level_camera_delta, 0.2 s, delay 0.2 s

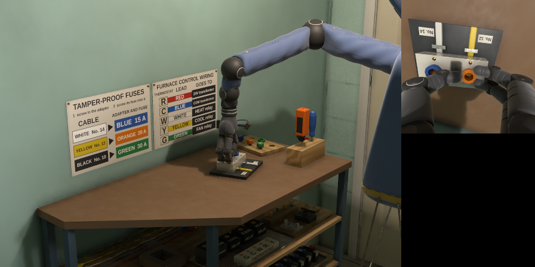R 102 756 2149, 0 100 0, -36 0 -93, 21, tips 0 -22 158, 15 19 160, -15 22 161. Camera 808, 0 29 96, 100 1 0

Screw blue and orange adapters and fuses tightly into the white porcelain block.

R500502499500588500485t500513493i500488494m500487494
